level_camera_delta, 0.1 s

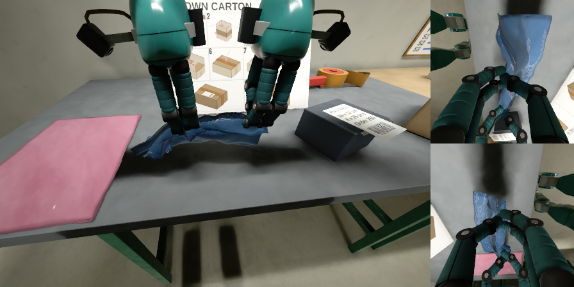R 63 129 216, -9 100 -2, 12 -1 -99, 0, tips 0 -8 144, 12 3 146, -12 3 147. L -44 130 198, 9 100 -3, -13 4 99, 0, tips 0 4 142, 12 -2 146, -12 6 143. Base. Head -7 40. Camera 234, 0 65 76, 100 0 0

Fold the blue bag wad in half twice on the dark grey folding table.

R500491503500500500500t500523486i500481490m500480489 L500490503t500482488i500518490m500511493 E501500
